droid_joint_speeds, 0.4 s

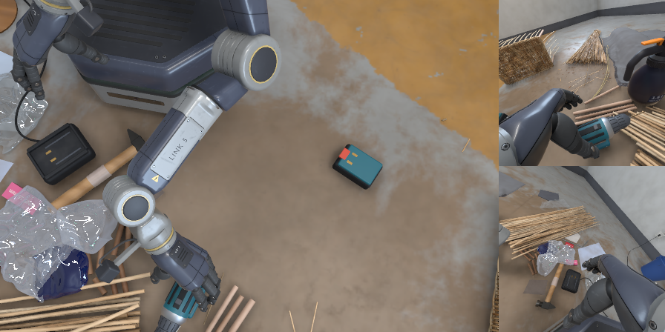R joints -93 45 48 109 -77 -111 56, 351 -3 407, 4 11 -99, 63 -77 -6, 96, tips 15 -12 123, 21 106 124, 4 106 125, -13 107 122, -28 104 102. L joints 15 43 -53 53 -10 -72 118, 658 222 200, 40 -11 -91, -26 -97 0, 92, tips 15 7 124, 21 -100 125, 4 -100 125, -12 -101 122, -28 -99 105. Torso joints 9. Camera 624 348 1038, -27 -5 -96, -19 98 0

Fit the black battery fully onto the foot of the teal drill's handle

[0.00, 0.00, 0.00, 0.00, 0.00, 0.00, 0.00, 0.00, 0.000, 0.000, 0.000, 0.000, 0.000, 0.000, 0.000, 0.000, 0.000, 0.000, 0.000, 0.000, 0.000, 0.000, 0.000, -0.10, 0.08, 0.04, -0.21, 0.04, 0.13, 0.02, 0.04, 0.000, 0.000, 0.000, 0.000, 0.000, 0.000, 0.000, 0.000, 0.000, 0.000, 0.000, 0.000, 0.000, 0.000, 0.000, 0.000]
